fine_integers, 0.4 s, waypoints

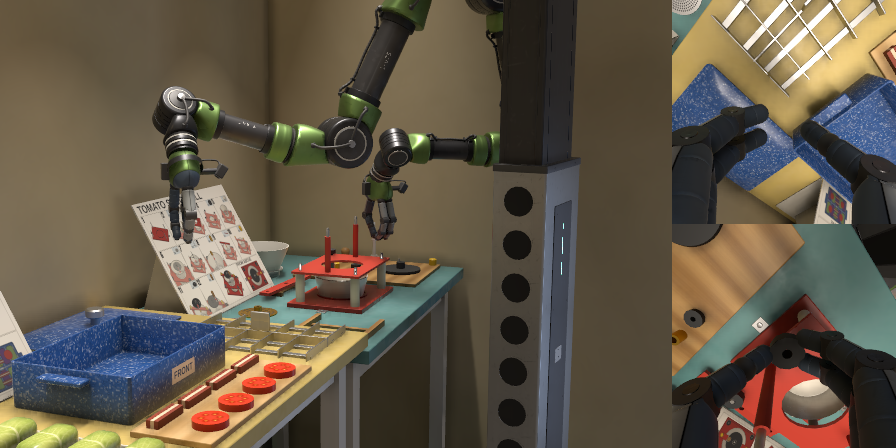R 327 -88 149, 1 0 -100, -89 45 -1, 19, tips 0 -17 144, 12 18 146, -12 18 146. L 353 631 253, 0 0 -100, -79 61 0, 27, tips 0 23 145, 12 -21 147, -12 -21 147. Base. Camera -733 1902 536, 50 -85 -16, -86 -51 0
32654,-8768,14892,-16385,26731,-79,1865,0,-1745,14365,1151,1844,14599,-1152,1816,14587,35296,63059,25320,-13785,28195,24,2706,0,2280,14528,1152,-2136,14676,-1151,-2136,14676,0,0,0

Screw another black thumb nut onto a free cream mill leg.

30376,-6515,16289,-16729,26643,52,371,0,-48,13637,1152,244,14005,-1151,320,14069,35321,63076,25304,-13785,28193,25,2704,0,2240,14593,1151,-2136,14694,-1151,-2136,14694,6,3,-1
